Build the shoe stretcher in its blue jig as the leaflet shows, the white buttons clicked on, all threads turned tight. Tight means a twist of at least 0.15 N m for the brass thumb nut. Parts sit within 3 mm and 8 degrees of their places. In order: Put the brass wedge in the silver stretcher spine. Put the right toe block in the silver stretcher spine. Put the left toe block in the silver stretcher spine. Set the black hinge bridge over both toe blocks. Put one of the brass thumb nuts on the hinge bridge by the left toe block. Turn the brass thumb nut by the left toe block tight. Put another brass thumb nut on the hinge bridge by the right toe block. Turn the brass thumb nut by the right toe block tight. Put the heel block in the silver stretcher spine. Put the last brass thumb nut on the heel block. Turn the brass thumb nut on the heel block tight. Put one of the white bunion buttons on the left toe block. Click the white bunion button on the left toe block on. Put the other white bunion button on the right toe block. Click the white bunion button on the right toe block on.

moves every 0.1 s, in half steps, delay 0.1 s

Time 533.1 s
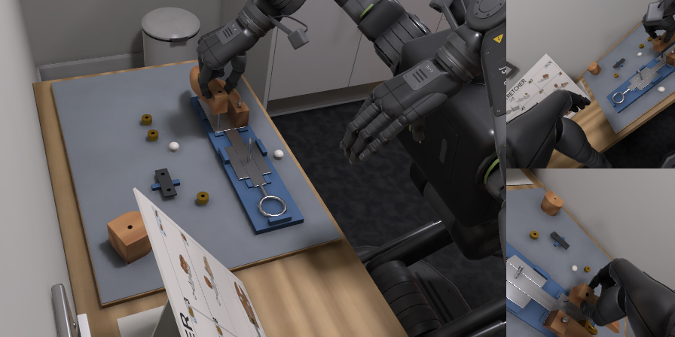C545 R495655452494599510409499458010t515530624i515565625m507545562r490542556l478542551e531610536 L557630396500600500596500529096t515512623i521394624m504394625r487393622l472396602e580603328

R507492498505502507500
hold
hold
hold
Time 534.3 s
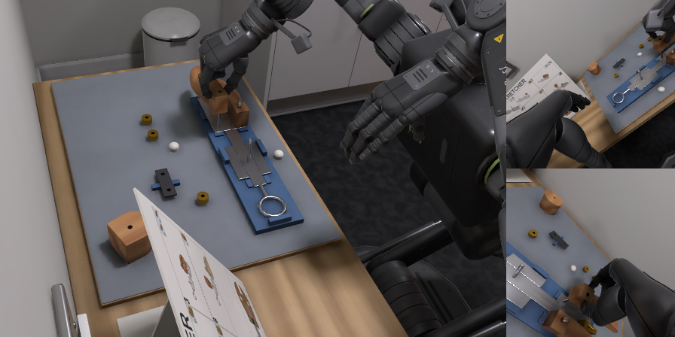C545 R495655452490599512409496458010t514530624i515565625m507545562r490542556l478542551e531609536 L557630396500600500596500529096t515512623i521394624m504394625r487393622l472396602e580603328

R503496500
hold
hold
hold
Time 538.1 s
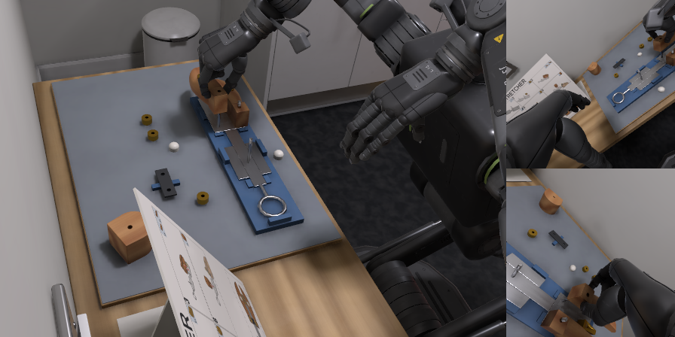C545 R495655452491599512409497458010t515530624i515565625m507545562r490542556l478542551e530610536 L557630396500600500596500529096t515512623i521394624m504394625r487393622l472396602e580603328

R501506498
hold
R502500501
R502500501
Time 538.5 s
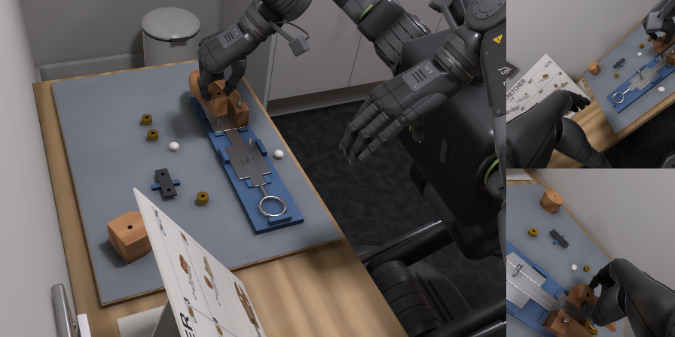C545 R495657452491599513409497458010t514530624i515565625m507545562r490542556l478542551e530610536 L557630396500600500596500529096t515512623i521394624m504394625r487393622l472396602e580604328

R502502501501500498500
R502504501
R502504501
R503504500501500498500
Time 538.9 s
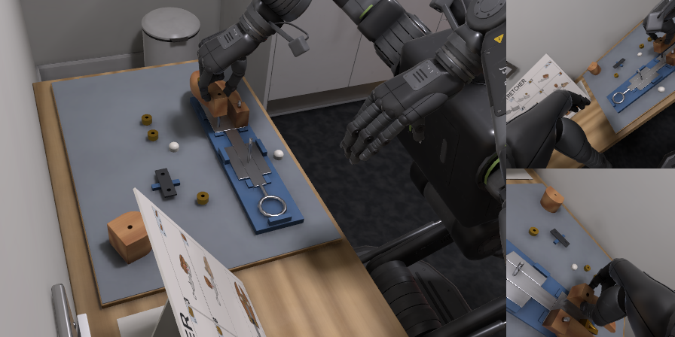C545 R495657452492599513409498458010t515530624i515565625m507545562r490542556l478542551e530611536 L557630396500600500596500529096t515512623i521394624m504394625r487393622l472396602e580603328

R502504501
hold
R500502500
R503502500
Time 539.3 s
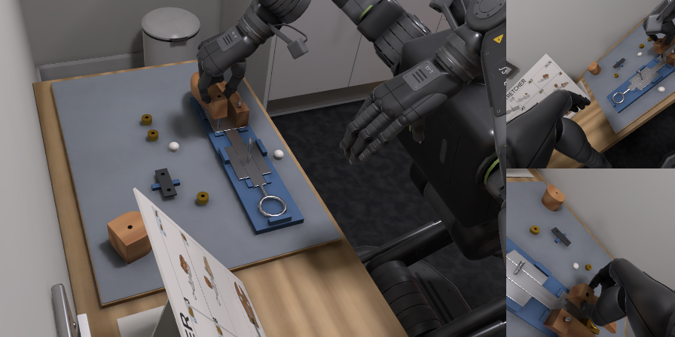C545 R495658452493599513409499458010t516530624i515565625m507545562r490542556l478542551e530611536 L557630396500600500596500529096t515512623i521394624m504394625r487393622l472396602e580603328

R503504500
R503502500498500499500
hold
R502502501
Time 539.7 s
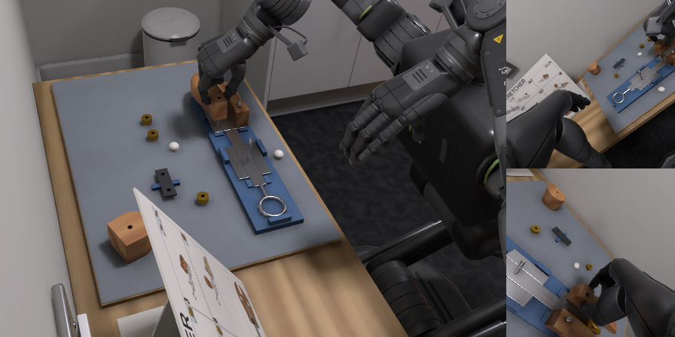C545 R495659452493599513409499458010t515530624i515565625m507545562r490542556l478542551e529611536 L557630396500600500596500529096t515512623i521394624m504394625r487393622l472396602e580603328

R502504501
R502506501
R501506498
R501506498
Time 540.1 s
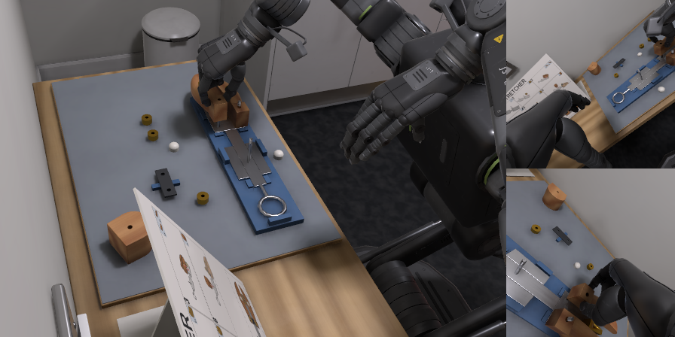C545 R495660452493599513409499458010t516530624i515565625m507545562r490542556l478542551e529612536 L557630396500600500596500529096t515512623i521394624m504394625r487393622l472396602e580603328

R502506501
R502504501
R503506500
R503506500
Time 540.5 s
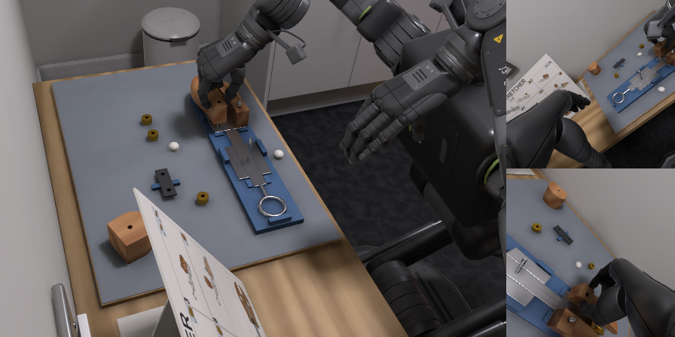C545 R495661452493599513409499458010t516530624i515565625m507545562r490542556l478542551e529612536 L557630396500600500596500529096t515512623i521394624m504394625r487393622l472396602e580603328

R502506501
R502504501
R503506500
R503506500
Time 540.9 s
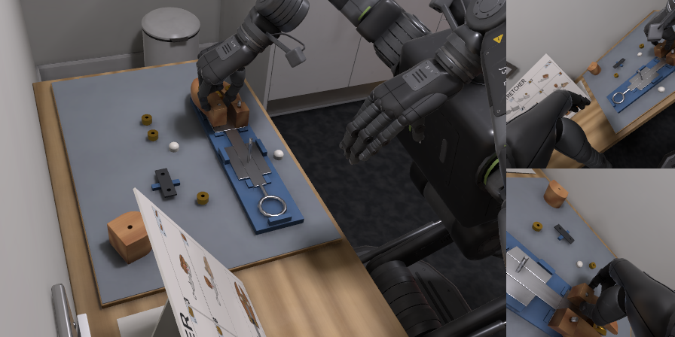C545 R495663452493599513409499458010t516530624i515565625m507545562r490542556l478542551e529613536 L557630396500600500596500529096t515512623i521394624m504394625r487393622l472396602e580603328

R500506500
R500504500
R503506500
R503506500t502532486
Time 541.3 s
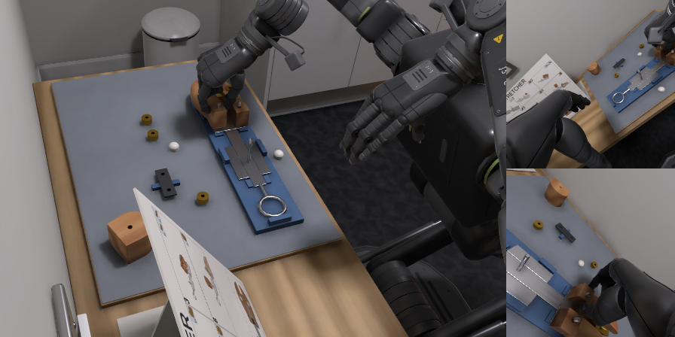C545 R495664452493599513409499458010t516530624i515565625m507545562r490542556l478542551e528614536 L557630396500600500596500529096t515512623i521394624m504394625r487393622l472396602e580603328

R502506501501500498500
R500506500
R502506501
R503506500
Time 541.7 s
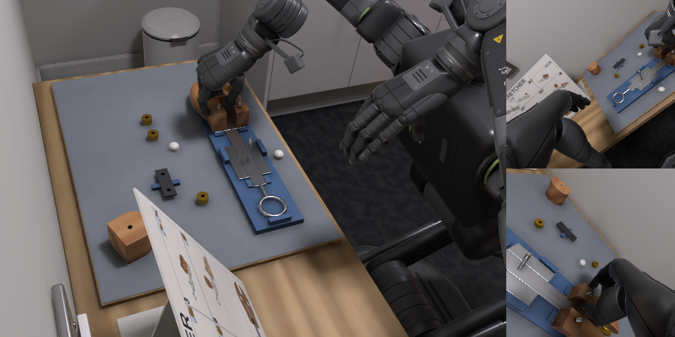C545 R495666452494599513409500458010t515530624i515565625m507545562r490542556l478542551e528614536 L557630396500600500596500529096t515512623i521394624m504394625r487393622l472396602e580603328

R503506500
R503508500
R502508501
hold
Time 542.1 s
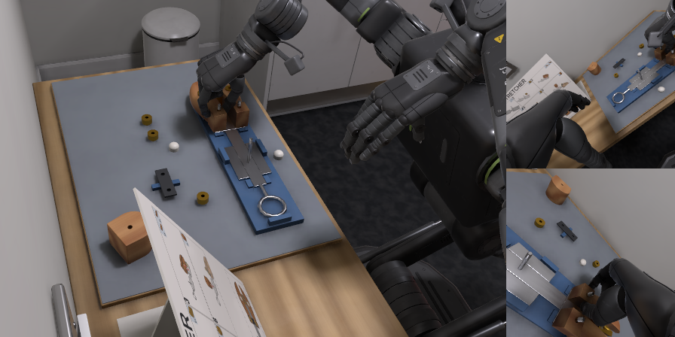C545 R495666452494599513409500458010t514530624i515565625m507545562r490542556l478542551e528614535 L557630396500600500596500529096t515512623i521394624m504394625r487393622l472396602e580603328

hold
R502506501502500501500
hold
R502504501
R500498500
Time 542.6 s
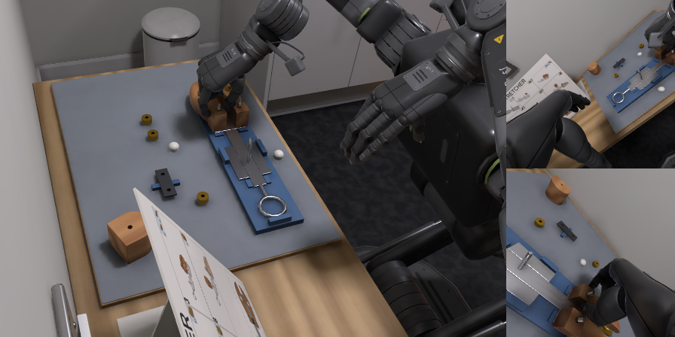C545 R495666452493599513409499458010t514530624i515565625m507545562r490542556l478542551e528614535 L557630396500600500596500529096t515512623i521394624m504394625r487393622l472396602e580604328

hold
hold
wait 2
R502500501500502500500
R502500501500506500500
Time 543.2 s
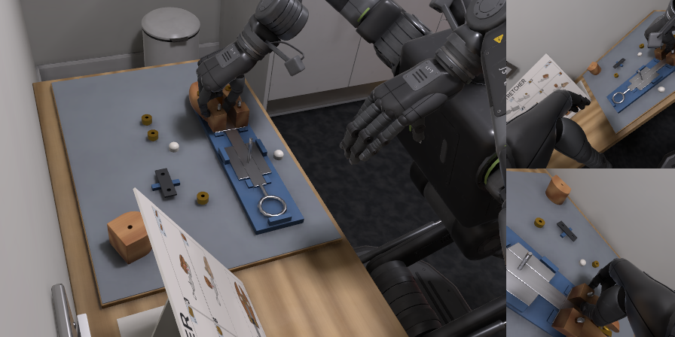C545 R495666452493599514409499458010t514530624i515565625m507545562r490542556l478542551e528614535 L557630396500600500596500529096t515512623i521394624m504394625r487393622l472396602e580603328

R502500501500508500500
R502500501500508500500
R502500501500508500500
hold
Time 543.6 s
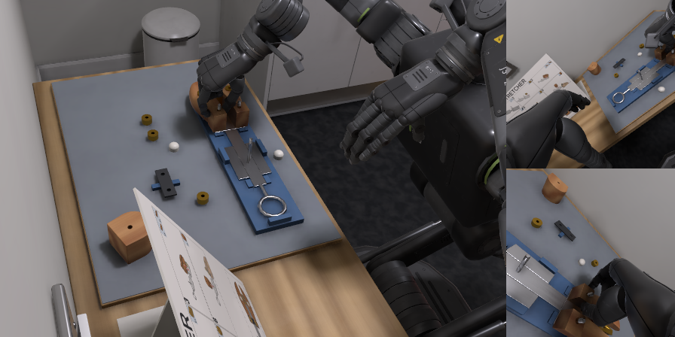C545 R495666452494599513408499462010t514530624i515565625m507545562r490542556l478542551e527614534 L557630396500600500596500529096t515512623i521394624m504394625r487393622l472396602e580603328

hold
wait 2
R502500501500504500500
R502500501500506500500
R502500501500506500500
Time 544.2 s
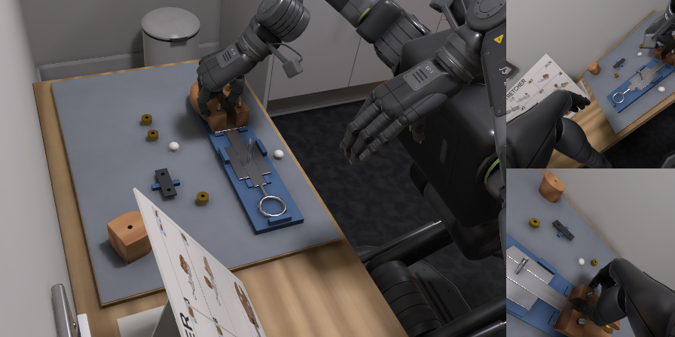C545 R495666452494599513407499464010t514530624i515565625m507545562r490542556l478542551e527614534 L557630396500600500596500529096t515512623i521394624m504394625r487393622l472396602e580603328

hold
hold
R502500501500502500500t505526490i505474490
Rt502510497i502490497
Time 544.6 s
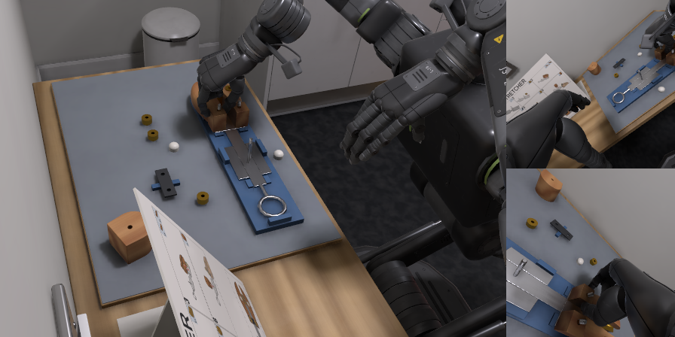C545 R495666452494599513406499467010t513530624i515565625m507545562r490542556l478542551e527613533 L557630396500600500596500529096t515512623i521394624m504394625r487393622l472396602e580603328

Rt500499500i499500500
R503500500t500498500i496501500
R504496501t500499500i498502500
R503488500t500499500i498502500
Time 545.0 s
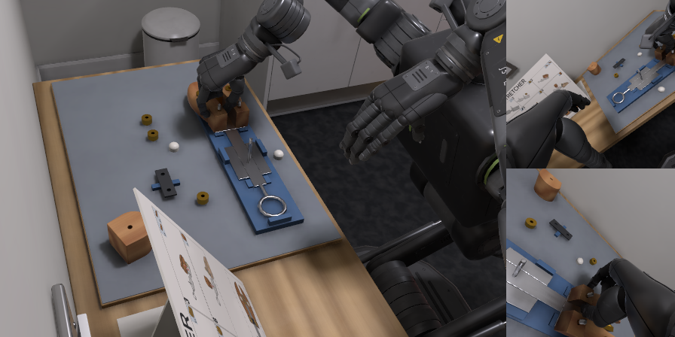C545 R495666452494599513405499467013t513528624i516567625m507545562r490542556l478542551e527613533 L557630396500600500596500529096t515512623i521394624m504394625r487393622l472396602e580603328

R503480500
R503476500t500499500
R503474500
R502476501
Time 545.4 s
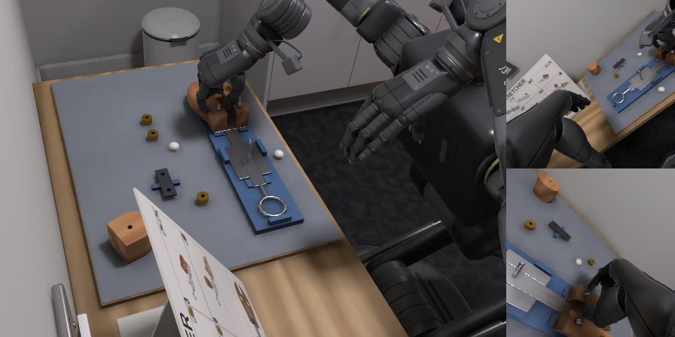C545 R495664452495599513405499467015t513527624i515569625m507545562r490542556l478542551e527612533 L557630396500600500596500529096t515512623i521394624m504394625r487393622l472396602e580603328

R500484500t501498500m500499502r500499502l500499501
Ri500499500m500499507l501498503
Rt502499500m500498507r500498506l501498506
R503498500m499499506r500499504l500500504
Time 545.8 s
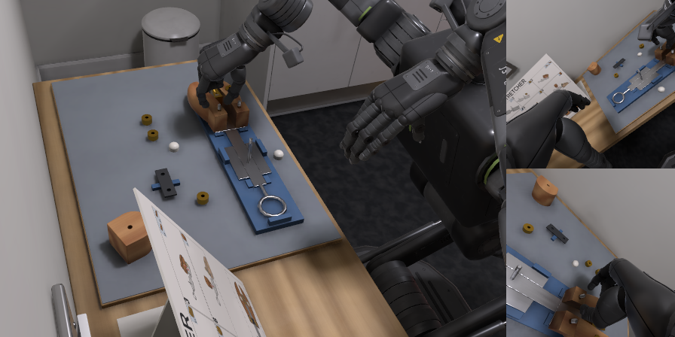C545 R495661452494599513405499467016t513525624i515569626m507544565r490542558l478541552e528612533 L557630396500600500596500529096t515512623i521394624m504394625r487393622l472396602e580603328

Rm499501504l500500502
R503500500497496497500m500501503r500500502l500500502
R502502501491488495500m500500502
R500508503485484493500m500500502r500500502
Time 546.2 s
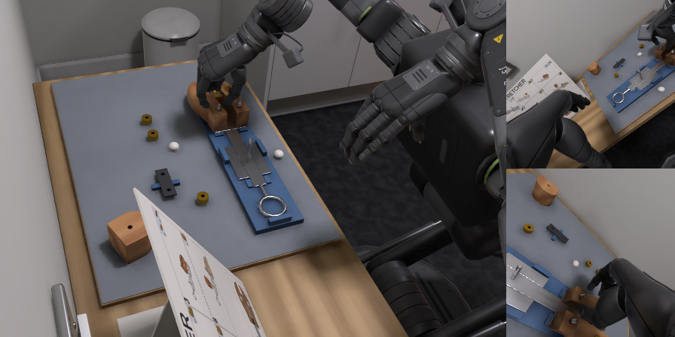C545 R495661452495599513406499467016t515525624i515568626m506544572r490540562l478540557e528612534 L557630396500600500596500529096t515512623i521394624m504394625r487393622l472396602e580603328

R499510504484482494500m500500502r500500502l500500501
R500510503485482493500r500500502
R499510502488486495500r500500502
R500510500493492496500l501499501
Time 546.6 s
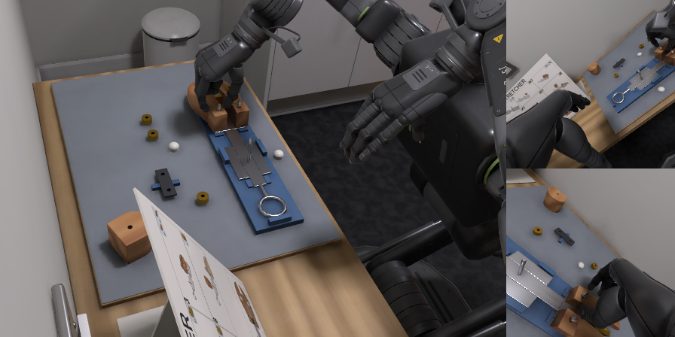C545 R495663452498600503410500457016t515525624i515568626m507543574r490540565l478540559e530618540 L557630396500600500596500529096t515512623i521394624m504394625r487393622l472396602e580603328

R503512500
R504508498e502498501
R503506500
hold
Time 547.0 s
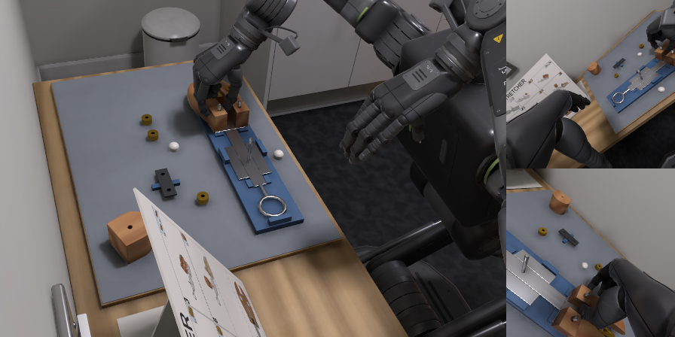C545 R495665452500600500412500453016t515525624i515568626m507543574r490540566l479539560e530620542 L557630396500600500596500529096t515512623i521394624m504394625r487393622l472396602e580603328

hold
Rt500500501
hold
Ri500497500
Rt500506500i501494500
Rt500507500i501494500
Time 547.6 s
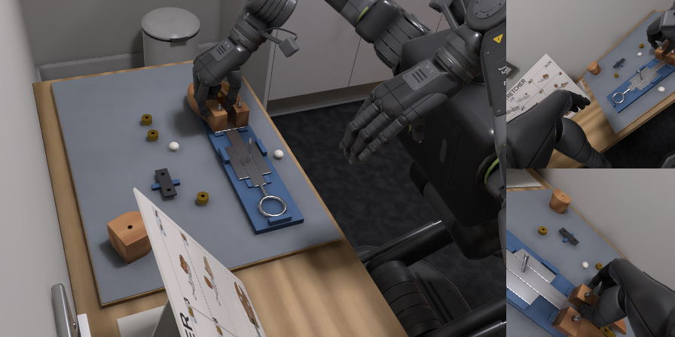C545 R495666452500600500412500453015t515526625i515567626m507543574r490540566l479539560e530620542 L557630396500600500596500529096t515512623i521394624m504394625r487393622l472396602e580603328

Rt500502499i500498499
Rt501508497i501491497m500500499r500500499l500500499
Rt501515495i502484495m500500497r500500497l500500497
Rt502521493i503479493l501500497
R503498500500504500500m500500497r500500497
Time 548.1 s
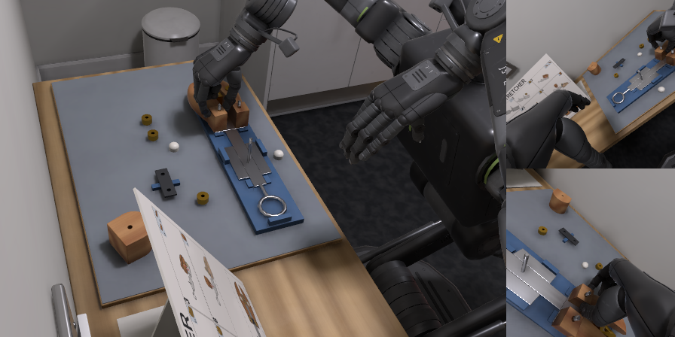C545 R495666452500600500411500453011t515529624i515565625m507544572r490540564l479539558e530620542 L557630396500600500596500529096t515512623i521394624m504394625r487393622l472396602e580603328

R503496500500510500500m500500497r500500497l501501498
R503496500500514500500t502520494m500500497l500500498
R503498500500516500500m500500497r500500497l500500498
R503498500m500500497l500500498
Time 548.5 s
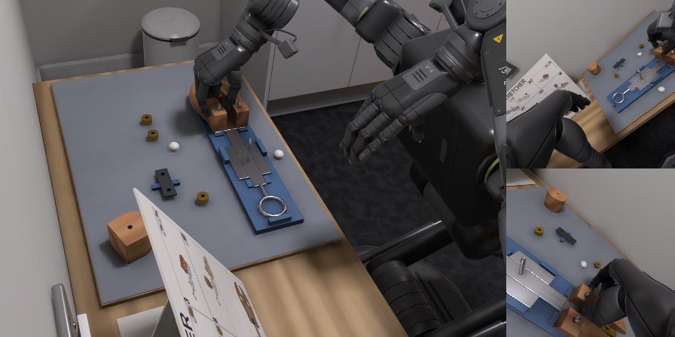C545 R495666452500600500409500459010t515529624i515565625m507544569r490540561l479539555e530619541 L557630396500600500596500529096t515512623i521394624m504394625r487393622l472396602e581603328

Rm500500497r500501497l500501498
hold
Rm500500497r500501498l500501498
hold
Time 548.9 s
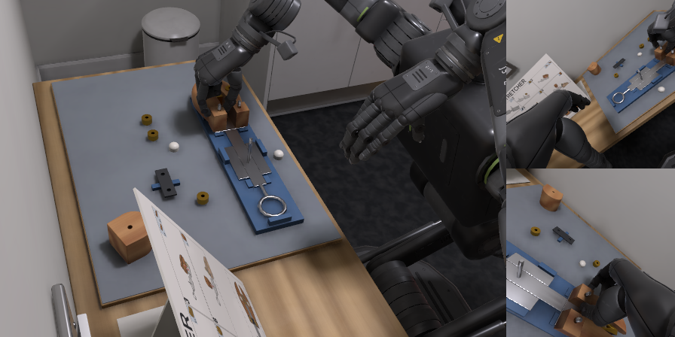C545 R495666452500600500407500462010t515529624i515565625m507544565r490541558l479540553e530618541 L557630396500600500596500529096t515512623i521394624m504394625r487393622l472396602e580603328

Rt501512497i502488497m500500499
R503498500502502501500t500502500i500498500m500500502r500500501l500500501
Rt500499500i500501500m500500502
Rt500499500i500501500
R501496498t500498500i500501500
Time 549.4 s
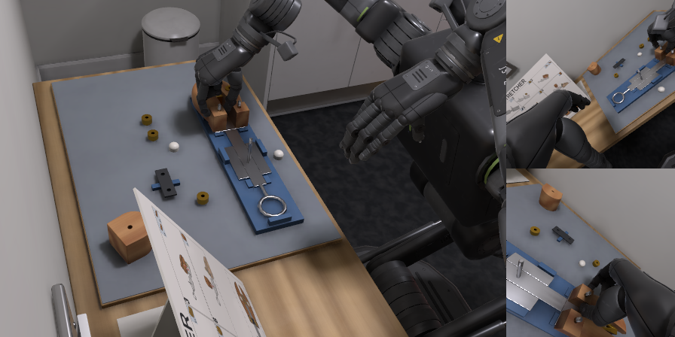C545 R495666452500600500407500463013t515527625i515566626m507544565r490541558l478541552e530618540 L557630396500600500596500529096t515512623i521394624m504394625r487393622l472396602e580603328

R501492498i500501500
R503486500
R503480500
R503476500m500500502r500500502l501499502
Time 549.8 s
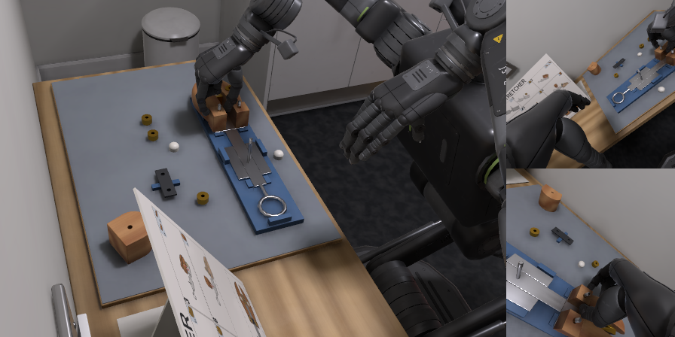C545 R495665452500600501407500463015t515526625i515568626m507544565r490541558l478541553e530618540 L557630396500600500596500529096t515512623i521394624m504394625r487393622l472396602e580603328

R502474501r500500503l501499504
R503478500500498500500m500500502r500500504
R503486500m500500502r499500503l500499504
Rr500500502
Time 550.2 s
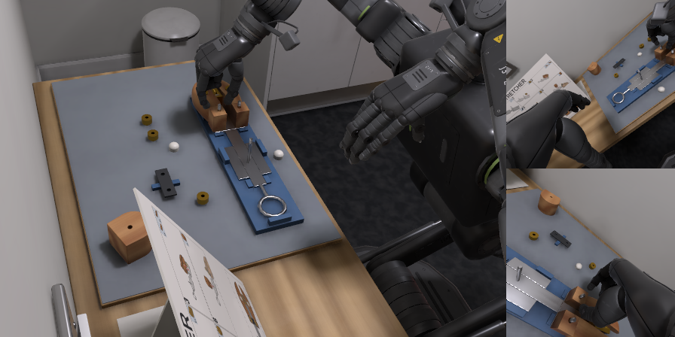C545 R495661452500600501407500462015t515526625i515568626m507544567r490541562l479540556e530617540 L557630396500600500596500529096t515512623i521394624m504394625r487393622l472396602e580603328

Rm499500502r500500502l500500502
Rm499500502r500500502
Rm500500502l500500501
R501486498t500494500i500506500m500500502r500499501
R501470498t500488500i500511500m500500502
R498454490500490500500t500484500i500516500m500500502r500500501
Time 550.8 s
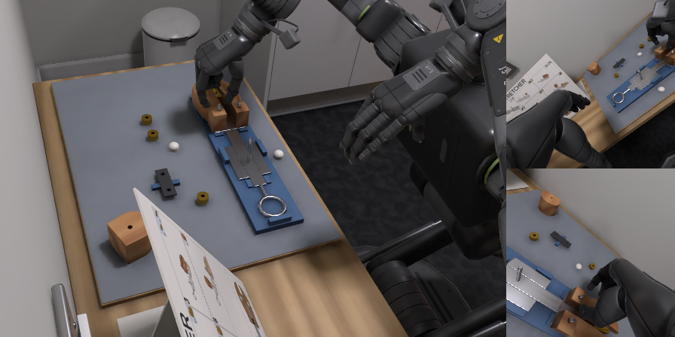C545 R495660452500600500407500462017t515524625i515570626m506543571r490541565l478539559e530616540 L557630396500600500596500529096t515512623i521394624m504394625r487393622l472396602e580603328

R491450480500476500500t500483500i500517500m500500502e500484490
R480470458500454500500t500485500i500515500m500500502e488496483
R469496441500434500500i500509499e473514476
R465522430500420500500e460530464
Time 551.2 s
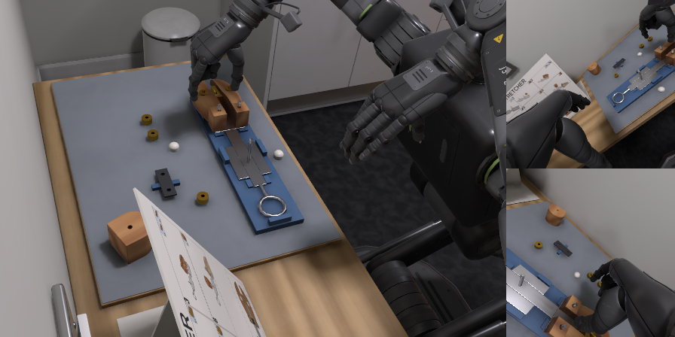C545 R493652449500600500414500449048t515504625i515591626m506543573r490540566l478539559e530614538 L557630396500600500596500529096t515512623i521394624m504394625r487393622l472396602e580603328

R462530427497416500500e453538456
R463534428497416500500e449542445
R463532428497416500500 L503498500
R463534428499418502500
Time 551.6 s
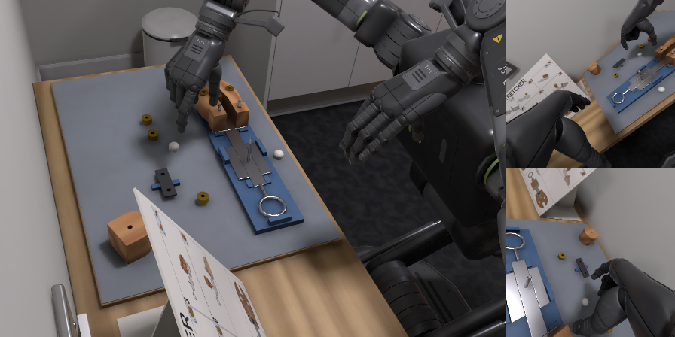C545 R486657435500600500451501413055t515499625i515594625m506543574r490540566l478539559e522620530 L557630396500600500596500529096t515512623i521394624m504394625r487393622l472396602e581603328

R463534428499420502500
R468532435497426500500
R472528443498434499500
R477524453499444502500e475524404
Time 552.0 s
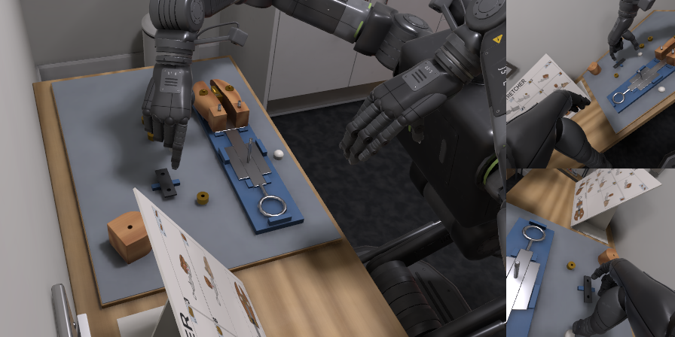C545 R479664422501600500501500400055t515499625i515594625m506543574r490540566l478539559e512629513 L556630396500600500596500529096t515512623i521394624m504394625r487393622l472396602e580603328

R481522461500454503500
R489520473499468502500
R494520485500480500500
R498514493
